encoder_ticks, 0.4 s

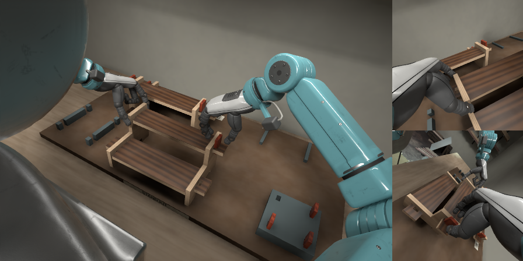R joints 85 34 -64 95 99 -77 -37, 488 -76 159, 7 1 -100, -6 100 1, 32, tips 15 23 124, 22 70 125, 4 70 125. L joints 114 63 -115 125 59 -41 88, 487 169 123, 0 -47 -88, -100 0 0, 46, tips 16 -4 125, 16 -84 125, 7 -45 62. Torso joints 295. Camera 67 -211 547, 69 32 -65, 48 -87 8
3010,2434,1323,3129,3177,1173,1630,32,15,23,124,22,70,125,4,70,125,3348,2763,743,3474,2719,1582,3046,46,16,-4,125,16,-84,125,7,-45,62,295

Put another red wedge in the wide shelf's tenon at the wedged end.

3007,2496,1353,3138,3216,1131,1591,32,15,23,124,22,70,125,4,71,125,3342,2760,739,3472,2713,1581,3050,31,16,-34,121,18,-56,120,7,-45,62,295
